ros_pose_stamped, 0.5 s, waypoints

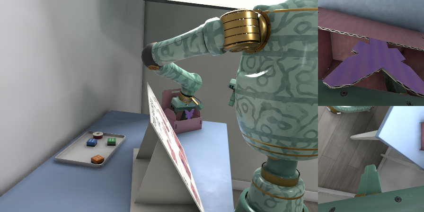R 477 -219 81, -2 42 -91, -3 91 42, 0. L 481 123 30, 29 8 -95, -5 100 7, 51. Base. Camera -517 836 467, 82 -50 -29, -51 -86 5
right_pose: {position: {x: 0.4773, y: -0.2187, z: 0.0805}, orientation: {x: 0.019, y: -0.977, z: -0.214, w: 0.007}}
right_gripper: {position: 0.0000}
left_pose: {position: {x: 0.4805, y: 0.1228, z: 0.0303}, orientation: {x: -0.020, y: 0.988, z: 0.038, w: 0.149}}
left_gripper: {position: 0.0511}
base: {forward: 0.0000, left: 0.0000, turn_left: 0.000}

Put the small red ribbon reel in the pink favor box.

right_pose: {position: {x: 0.4773, y: -0.2186, z: 0.0805}, orientation: {x: 0.019, y: -0.977, z: -0.214, w: 0.007}}
right_gripper: {position: 0.0002}
left_pose: {position: {x: 0.4794, y: 0.1227, z: 0.0452}, orientation: {x: -0.020, y: 0.988, z: 0.037, w: 0.149}}
base: {forward: 0.0000, left: 0.0002, turn_left: -0.001}
